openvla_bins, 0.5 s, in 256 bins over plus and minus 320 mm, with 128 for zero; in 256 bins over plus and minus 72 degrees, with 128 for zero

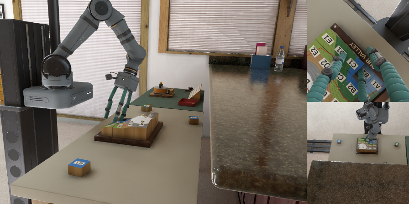R -170 71 1011, -31 95 -8, -93 -29 23, 60. Base. Camera 361, 4 -97 -23

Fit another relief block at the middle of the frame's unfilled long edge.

128 120 127 128 129 128 133 128 128 128
